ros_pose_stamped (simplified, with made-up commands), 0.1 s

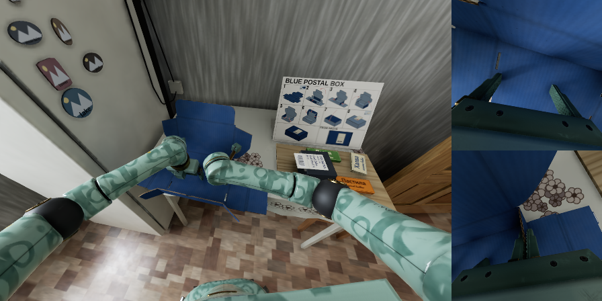R 508 -61 795, 48 -23 -85, -42 -91 1, 3. L 531 109 767, 20 -6 -98, -28 -96 0, 100. Base. Head -6 49. Camera 156 -8 1335, 66 -6 -75, -10 -100 0
right_pose: {position: {x: 0.5080, y: -0.0610, z: 0.7953}, orientation: {x: 0.940, y: -0.203, z: 0.268, w: 0.064}}
right_gripper: {position: 0.0033}
left_pose: {position: {x: 0.5314, y: 0.1088, z: 0.7667}, orientation: {x: 0.985, y: -0.140, z: 0.102, w: 0.014}}
left_gripper: {position: 0.0997}
base: {forward: 0.0000, left: 0.0000, turn_left: 0.000}
head: {pan: -0.098, tilt: 0.851}

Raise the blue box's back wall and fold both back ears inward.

right_pose: {position: {x: 0.4996, y: -0.0547, z: 0.7734}, orientation: {x: 0.947, y: -0.218, z: 0.230, w: 0.042}}
right_gripper: {position: 0.0003}
left_pose: {position: {x: 0.5321, y: 0.1090, z: 0.7617}, orientation: {x: 0.985, y: -0.138, z: 0.102, w: 0.012}}
left_gripper: {position: 0.1000}
base: {forward: 0.0000, left: -0.0001, turn_left: 0.001}
